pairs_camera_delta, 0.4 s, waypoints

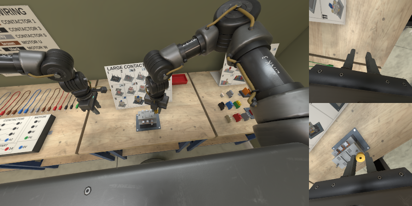R 10 42 574, 1 58 82, 95 25 -18, 25. L -319 37 579, 0 57 82, 12 81 -57, 30. Base. Head -7 55. Camera 648, 0 -57 -82

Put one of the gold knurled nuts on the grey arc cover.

R: position x=-11 y=-1 z=+13 rotation rx=+0.0 ry=-1.6 rz=-1.5 grip=-4 | L: position x=+1 y=+0 z=+0 rotation rx=+0.0 ry=+0.1 rz=+0.5 | base forward=+0 left=+0 turn_left=+0.1 | head pan=+0.8 tilt=-0.1
